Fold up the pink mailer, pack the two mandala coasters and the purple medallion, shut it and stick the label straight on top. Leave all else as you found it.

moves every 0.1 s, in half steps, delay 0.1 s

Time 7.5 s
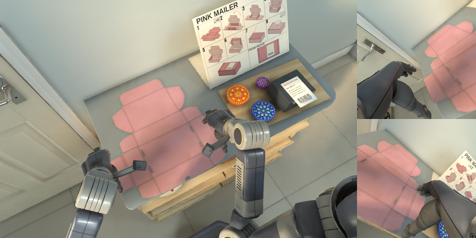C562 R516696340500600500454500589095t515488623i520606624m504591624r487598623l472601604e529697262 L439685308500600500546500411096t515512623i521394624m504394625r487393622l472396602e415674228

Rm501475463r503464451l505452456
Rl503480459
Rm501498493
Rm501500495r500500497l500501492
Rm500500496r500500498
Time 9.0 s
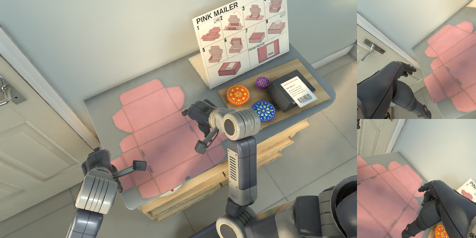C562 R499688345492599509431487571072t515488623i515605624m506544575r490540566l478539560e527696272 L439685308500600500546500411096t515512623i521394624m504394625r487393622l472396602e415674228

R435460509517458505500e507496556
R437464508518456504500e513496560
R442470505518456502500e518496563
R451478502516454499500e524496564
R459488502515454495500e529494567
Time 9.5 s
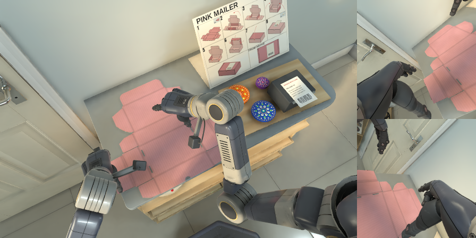C562 R480678349483596520409477536072t515488623i515605624m506544575r490540566l478539560e530694288 L438685308500600500546500411096t515512623i521394624m504394625r487393622l472396602e415674228

R467500502514456493500e536492566
R478514500510456492500e541492561
R487524502506458489500e545492560
R499534504502464488500e550490557
R511544504499468485500e555490552
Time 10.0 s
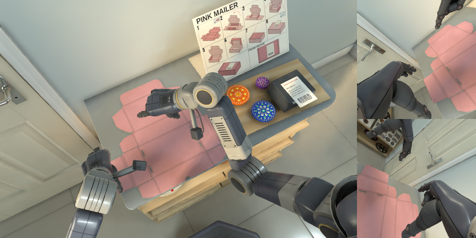C562 R472679350483596524402484493072t515488623i515605624m506544575r490540566l478539560e539692306 L439685308500600500546500411096t515512623i521394624m504394625r487393622l472396602e415674228

R521550506495470485500e556490548
R531554508493474486500e557490542
R537556509490478488500e556490536
R541554510488482487500e553488531
R545550511486486489500e548488526
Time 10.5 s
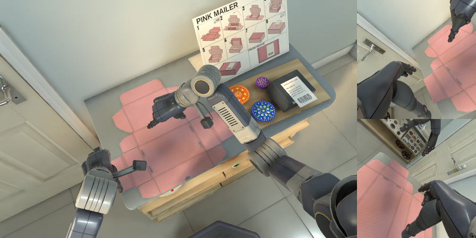C562 R478694351491598516406496467072t515488623i515605624m506544575r490540566l478539560e555689318 L439685308500600500546500411096t515512623i521394624m504394625r487393622l472396602e415674228

R545544509487490491500e545490519
R542540506489494492500e540490516
R536534505489496492500e532490513
R530526504491496494500e524492511
R524518503495496497500e517494507
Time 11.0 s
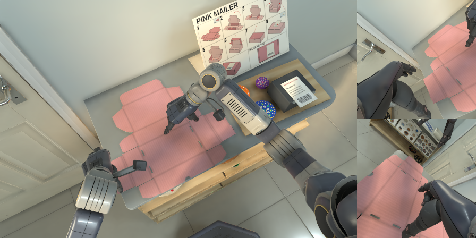C562 R489706354499600504409501459072t515488623i515605624m506544575r490540566l478539560e567687323 L439685308500600500546500411096t515512623i521394624m504394625r487393622l472396602e415674228

R514510501496498499500e509496504
R506504499
hold
hold
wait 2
R503498496
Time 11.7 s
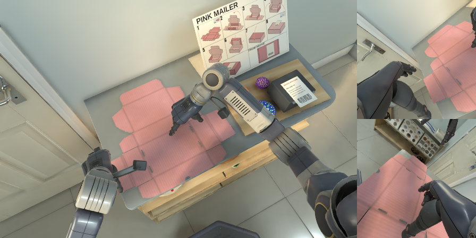C562 R492709354500600500410501457072t515488623i515605624m506544575r490540566l478539560e570686324 L439685308500600500546500411096t515512623i521394624m504394625r487393622l472396602e415674228

hold
R503498496
hold
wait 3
Li498500500m500512501r500507501l500501501
Li496500500m500543488r500533498l502518507
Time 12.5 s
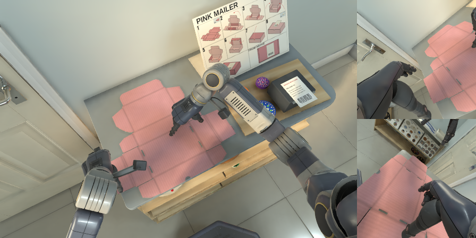C562 R493709354500600500410501457072t515488623i515605624m506544575r490540566l478539560e570686324 L439685308500600500546500411096t515512623i521394624m504394625r487393622l472396602e415674228

Li495500500m501558464r502561474l505549500
Lm502542455r502553453l507562474
Li498500500m502518467r504528453l505541454
Lm501504486r502506474l503513460
Lm500502493r500501492l500500481
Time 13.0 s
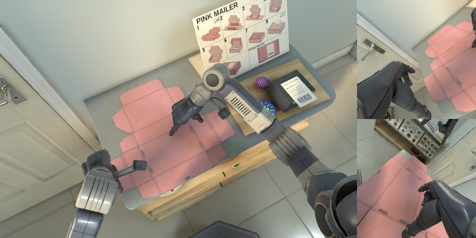C562 R493709354500600500410501457072t515488623i515605624m506544575r490540566l478539560e570686324 L439685308500600500546500411072t515512623i516396624m506455582r490459578l478461580e415674228

Lr500500495l501500494
Lm500500497
L504502499r500500498
L510510502r500500499
L517522507502500500500r500500499e517526507
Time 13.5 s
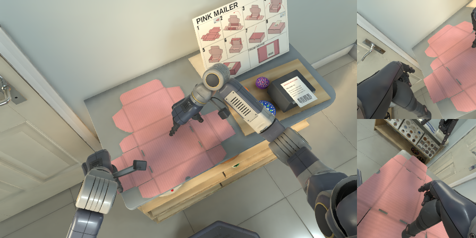C562 R493709354500600500410501457072t515488623i515605624m506544575r490540566l478539560e570686324 L439685308500600500546500411072t515512623i515394624m506456575r490460567l479461560e415674228

L526534511e530542512
L540544514502502502500e540550514
L552552515504502503500e551556512
L565556513504504503500e559562510
L574556509504504503500e566562507
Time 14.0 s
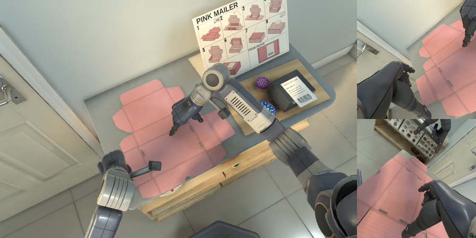C562 R493709354500600501410501457072t515488623i515605624m506544575r490540566l478539560e570686324 L447695312500600502545502411072t515512623i515394624m506456574r490460566l479461560e424685230

L579552504505504503500e571558502
L582546498505506503500e572554496
L581538494505506503500e571546492
L575530491505506503500e566536489
L566522489504506501500e555528489
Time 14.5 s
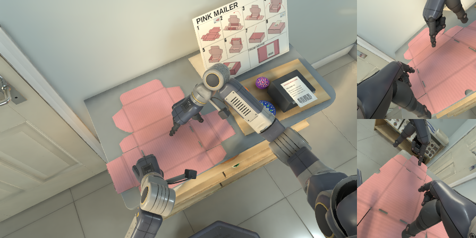C562 R493709354500600500410501457072t515488623i515605624m506544575r490540566l478539560e570686324 L469709313497600506541507409072t515512623i515394624m506456574r490460566l479461560e443701230

L551514490504504501500e541520490
L534508493e526512493
L517504495502502500500e513504496
Le505502497
hold
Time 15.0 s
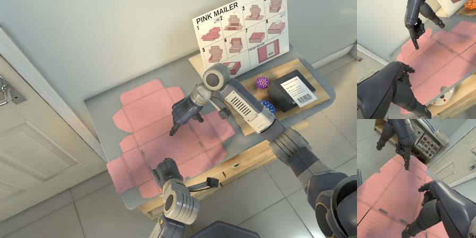C562 R493709354500600500410501457072t515488623i515605624m506544575r490540566l478539560e570686324 L481713311496600509538510408072t515512623i515394624m506456574r490460566l479461560e453706228

hold
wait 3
L501498496
hold
hold
hold
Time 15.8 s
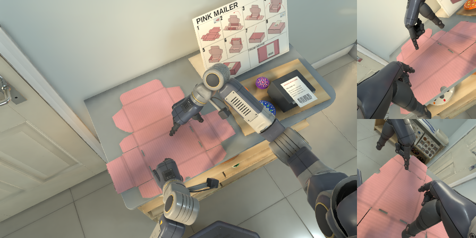C562 R493709354500600500410501457072t515488623i515605624m506544575r490540566l478539560e570686324 L481713311496600509537510408072t515512623i515394624m506456574r490460566l479461560e453706227

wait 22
R502524498 L501502496t500492502i500508502
R502548500 L501504496t500488502i500511502
R502556500498502500500 L500504498t500488501i500512501
R502554498 L500506500t500490498i500511494
R502544498 L500508498t500491493i500510490
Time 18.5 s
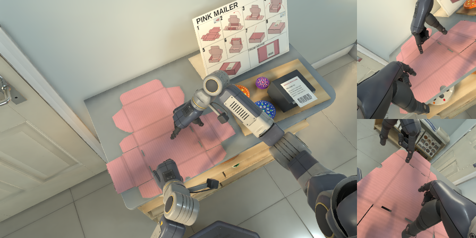C562 R493719354501600499409500458072t515488623i515605624m506544575r490540566l478539560e570689321 L481714311496600509537510408053t515500625i515408626m506456574r490460566l479461560e454706226

R502532498 L500508498t500490487i501512483
R500524498 L500510498t500490484i500507489
R500524498 L500512498t500496491i500503493
R500518498 L500512498t499499497i499499500
R502518498500500500500 L500512498t500495499i501505499m500500499r500500498l500499499
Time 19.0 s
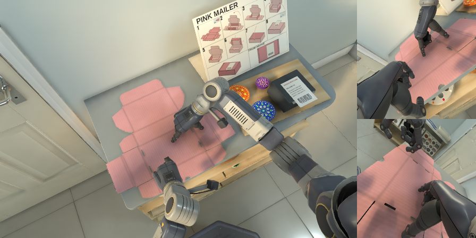C562 R493725354500600500409500458073t515486623i515606624m506544575r490540566l478539560e570691319 L481717310496599509537510408032t516486609i516422608m506456574r490460566l479461560e455707224

Ri501500500 L500514500t500497498i500502499m500501500r500500499l500499500
Rt501502501 L500514502t501494499i501505499m500500499r500500499l500500499
Rt500503501 L500514500498500500500t501500499i500498500m500500501r500500501l500500501
L500512500i500498500
Rt500503501 L500510500t500502499
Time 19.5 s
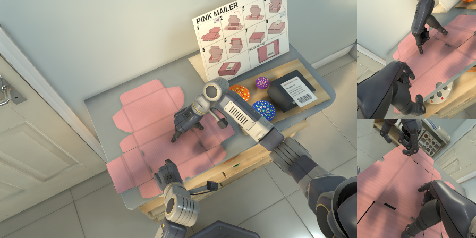C562 R493725354499600500409500458073t515486623i515606623m506544575r490540566l478539560e570691319 L481720310496600508537509408026t516482607i516424608m506456574r490460566l479461559e456707222

L500512500
Rt500504501 L500518500
L500522498m500500499
Ri501498500 L500516498
Ri500497501
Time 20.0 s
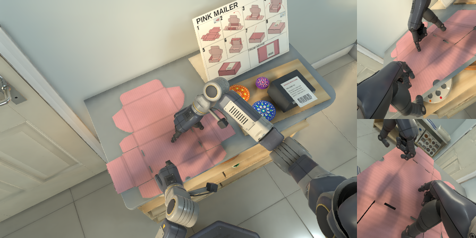C562 R493725354500600500409500458073t515486622i515606623m506544575r490540566l478539560e570691319 L481725310496600508537509408028t516483607i516423608m506456574r490460566l479461560e455707219

Rt499505501i500496501 L500500500
Rt499505502i500494502
Rt499506502i500492502
Ri500491503
Ri501490503
Rt500507502i501488503 L500500502
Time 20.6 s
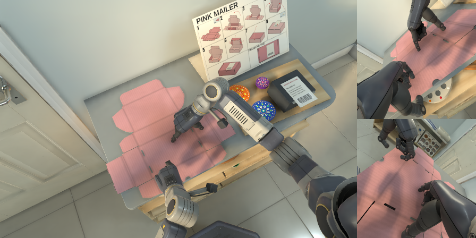C562 R493725354499600500409499458073t515486622i515605624m506544575r490540566l478539560e570691319 L481725310496600508537509408028t516483607i516423608m506456574r490460566l479461560e455707219

Ri501487503
Rt500508502i501487503
hold
Rt499509502
Rt499510503
Ri500487503
hold
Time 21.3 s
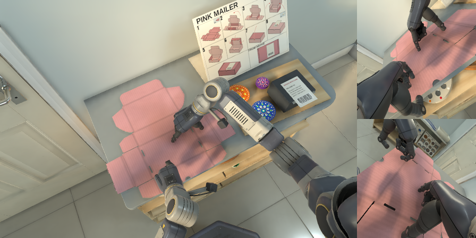C562 R493725354499600500409499458073t515486622i515604624m506544575r490540566l478539560e570692319 L481725311496600508537509408028t516483607i516423608m506456574r490460566l479461560e455707219

Rt499509502
hold
hold
Rt499508501i501487503
Rt499507501
Rt499506501
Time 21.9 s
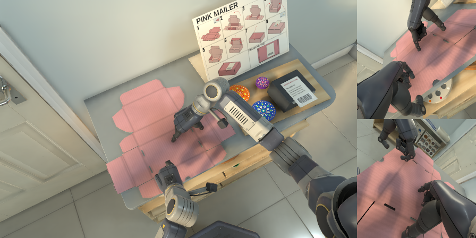C562 R493725354499600500409499458073t515486622i515604624m506544575r490540566l478539560e570691319 L481725311496600508537509408028t516483607i516423608m506456574r490460566l479461560e455707219

hold
hold
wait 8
R502522498t498507501 L500514500
L500526502
R502524498 L497520505
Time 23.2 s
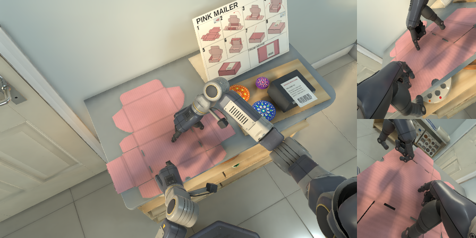C562 R493725354499600500409499458073t515486622i515604624m506544575r490540566l478539560e570691319 L481727311496600508537509408028t516483607i516423608m506456574r490460566l479461560e454707219

R502526498t498507502 L496506509502500498500
L496500511
L494498511
L496492507
L497486504
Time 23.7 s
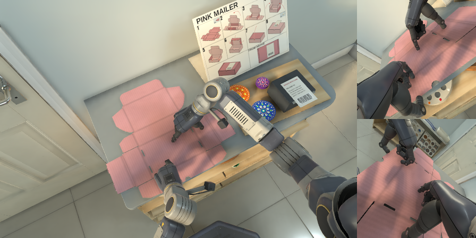C562 R493725354498600500409498458073t515485622i515603624m506544575r490540566l478539560e570691319 L480729313497600509537510408029t516484607i516423608m506456574r490460566l479461560e454706219

Rt498507501 L501490496
L504500491
L504510491
Ri500488503 L503514496
Rt497507502 L499510504
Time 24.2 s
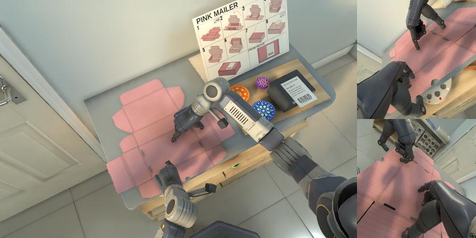C562 R493725354499600500409499458073t515486622i515604624m506544575r490540566l478539560e570691319 L481728311497599510537510408029t516483607i516423608m506456574r490460566l479461560e453706218

L496502507
L496500509
L496498511
Rt498507501 L496488509
L496478507
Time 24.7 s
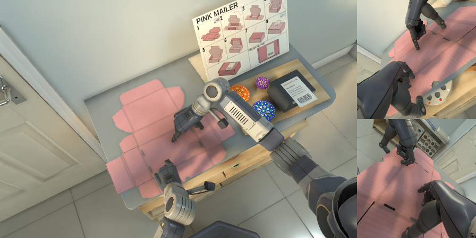C562 R493725354498600500409498458073t515485622i515603624m506544575r490540566l478539560e570692319 L480728313497600509537510408030t516484607i516423608m506456574r490460566l479461560e455707219

Rt498507501 L495472507
Rt497507501 L494472509t500498499e516504513
Rt498507502 L496482507t500497498e512504511
Ri501488503 Le505500507
hold
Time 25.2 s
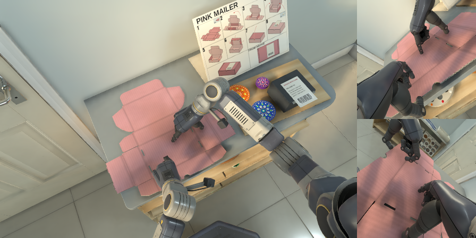C562 R493725354499600500409499458073t515486622i515603624m506544575r490540566l478539560e570691319 L479723314497600509537510408030t516485608i516423608m506456574r490460566l479461560e458708221

Lt500497498
Rt498507501 Lt500497497
L495490507
Ri502488503 L491476515t501497497
Ri502488503 L487466522
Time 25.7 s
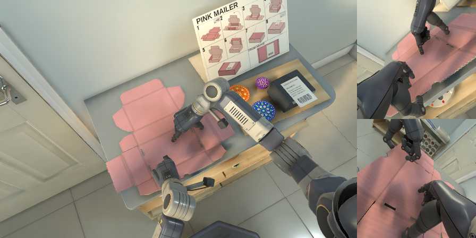C562 R493725354499600500409499459072t515486622i514603624m506544575r490540566l478539560e570691319 L479722314497600509537510408028t516483607i516423608m506456574r490460566l479461560e458708222

Rt498507502 L486466530
Rt497506501 L485470534
L482478537
Ri503488503 L480484541
L479490543t500500499
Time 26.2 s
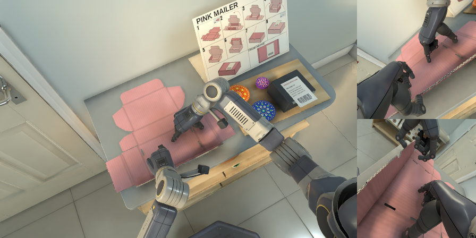C562 R493725354499600500409499459072t515486622i514603624m506544575r490540566l478539560e570691319 L475714322497600509537510408027t516481606i516423608m506456574r490460566l479461560e450704233

Ri503488503 L479498545
L476506546t500501499
L480516539
L486526530t500501499
L489538524e498498500
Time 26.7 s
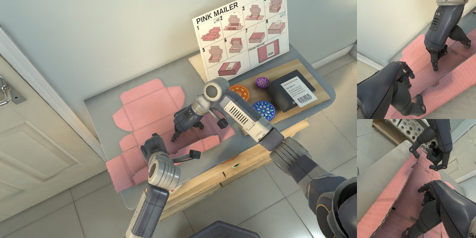C562 R493725354499600500409499459072t515486622i515603624m506544575r490540566l478539560e570691319 L470716332497600509537510408027t517481606i516423608m506456574r490460566l479461560e446700241

L489550524t500502500
L489546522t500503500
L491542513
L492530509t501504501
Ri504488503 L493512505
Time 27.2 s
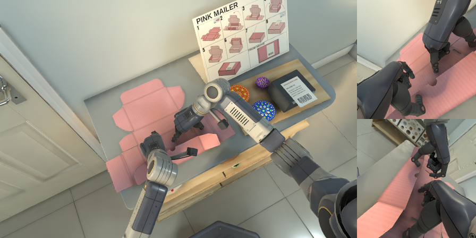C562 R493725354499600501409499459072t513486622i514603624m506544575r490540566l478539560e570691318 L468721336497599510537510408026t516481606i516423608m506456574r490460566l479461560e445699241

Rt500506501 L496484497
R502528498 L504452482t500503500
Rt498506501 L504432470e486488509
L499434463
Ri501488503 L494452468t500499500
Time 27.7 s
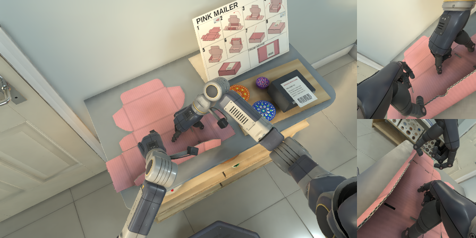C562 R493725354499600500409499459072t515486622i517603625m506544575r490540566l478539560e570692319 L468710332497600509537510408030t516485607i516423608m506456574r490460566l479461560e443698243

L497478485
hold
Lt500499500
hold
Ri500488502
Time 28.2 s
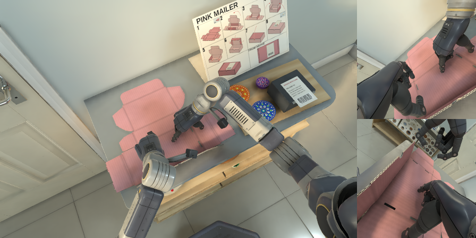C562 R493725354499600500409499459072t515486622i516603625m506544575r490540566l478539560e570691319 L468705329497600509537510408029t516483607i516423608m506456574r490460566l479461560e442697243

Rt497506501
hold
hold
Ri501488503
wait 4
L492500470492506498500t499505504i499495505
L484498436484512497500t499509512i499488517
L480496416481514494500t498514516i499487516
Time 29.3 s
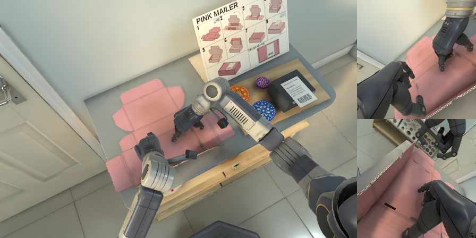C562 R493725354499600500409499458072t515486622i515603624m506544575r490540566l478539560e570691319 L467705326497600507536508407030t516484608i516421609m506456574r490460566l479461560e442697242

L480496408479516494500t499510512e496510448
L478496406478518496500t501506505i500498502e496508448
L478500406476518495500e502510449
L478512414477516493500e515514448
L480528429481514494500t499501500e527518444
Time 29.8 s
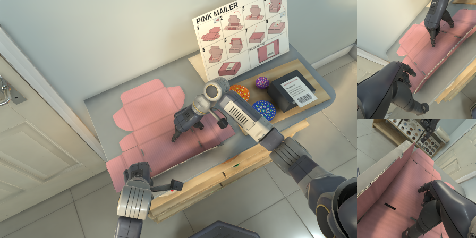C562 R493725354499600500409499458072t515486622i515603624m506544575r490540566l478539560e570691319 L461704301502599489521489403051t516498624i515408625m506456574r490460566l479461560e442701227

L485548462488510498500
L489560496t499500500
L478534528
L467498551
L473484566i500499500
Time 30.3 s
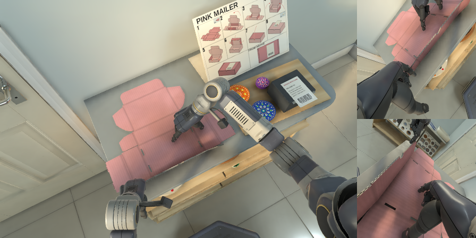C562 R493725354499600500409499459072t514486622i515603624m506544575r490540566l478539560e570692319 L457715293503598480514480403051t515499624i515409626m506456574r490460566l479461560e450705217

L491484574
L515488568
L534492556i500497499
L547496538i501497499e491484545
L556498524
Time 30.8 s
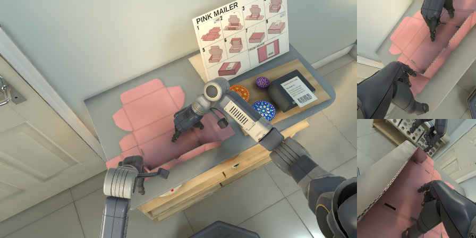C562 R493725354499600500409499459072t515486622i515603624m506544575r490540566l478539560e570692319 L457711311503598479514479403051t515499624i514409626m506456574r490460566l479461560e438697234

Rt498506501 L560502504i501497500
L560506487
L550508475i501499500
L538510473i501501500
L522508484
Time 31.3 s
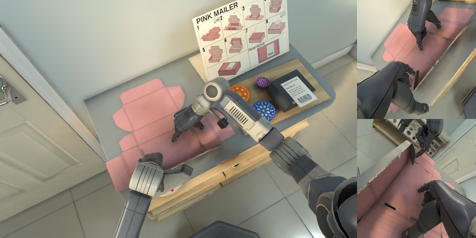C562 R493725354499600500409499458072t515486622i515603624m506544575r490540566l478539560e570692319 L472712311503598480514480403053t515499624i515405625m506456574r490460566l479461560e441698239

L505504497i500502501
L485496513i500502501
L467484524
L459454522i500502500
L460432515e460458537
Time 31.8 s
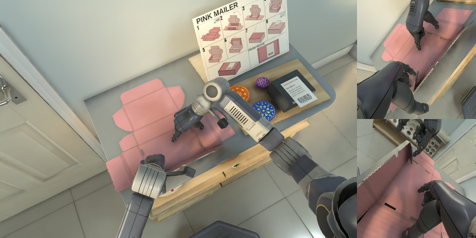C562 R493725354499600500409499458072t515486622i515603624m506544575r490540566l478539560e570692319 L471711311503598480514480403052t515499624i515407626m506456574r490460566l479461560e440697239

L476452507
L491484502i499499500
hold
hold
hold
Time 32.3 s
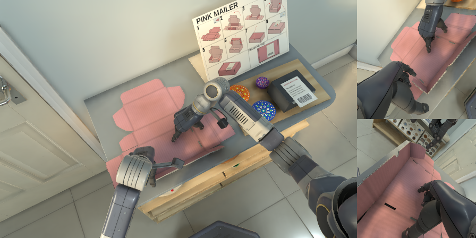C562 R493725354499600500409499458072t515486622i515603624m506544575r490540566l478539560e570691319 L465701313503598480514480403052t515499624i515407626m506456574r490460566l479461560e435692244

hold
L500502502
hold
hold
L500502500
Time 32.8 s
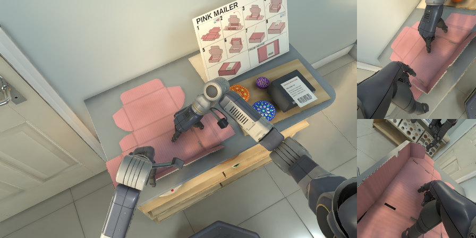C562 R493725354499600500409499458072t515486622i515603624m506544575r490540566l478539560e570691319 L465702313503598480514480403052t515499624i514407626m506456574r490460566l479461560e435692244

hold
hold
hold
hold
hold
Ri500488503
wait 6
L471500523505520497500t500497499i500505497
L440500545511540496500t501492493i501511487
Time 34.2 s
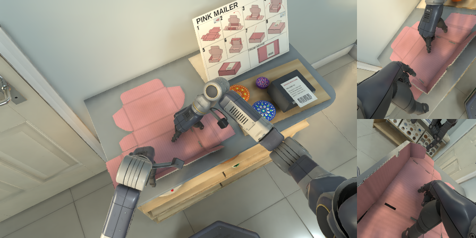C562 R493725354499600500409499458072t515486622i515603625m506544575r490540566l478539560e570691319 L465702313503598480514480403052t515499624i514407626m506456574r490460566l479461560e435692244

Ri501488502 L421500558515552495500t501487484i502512482
L416504565516558493500t500490484i501508486
Ri502488503 L419514567518558491500t499497491
L427528567518558491500t499499498i499501500
L442550566518560493500t501493499i501506499m500500498r500500498l500500498
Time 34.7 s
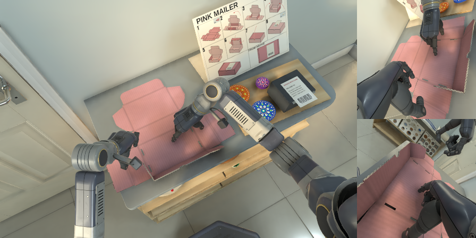C562 R493725354499600500409499458072t515486622i515603624m506544575r490540566l478539560e570691319 L446703329502600491466492406030t516485608i516423607m506456574r490460566l479461560e428686243

L456566565520558494500t500498499i500502499m500500501r500500499l500500499
Rt498506501 L468566557518550493500t501500499i500499500m500500501r500500501
L474560550515544495500t500502499r500500501l500500501
L480554539511536496500
L492542521506518499500
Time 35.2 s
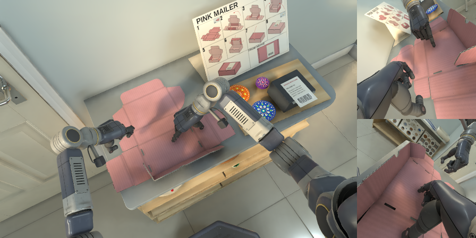C562 R493725354499600500409499458072t515486622i516603625m506544575r490540566l478539560e570692319 L434719345507600504425508434028t516483607i516424608m506456574r490460566l479461559e429679256

L499534506
L500532500502500500500
L502530500
L507518504
Ri501489502 L509504504
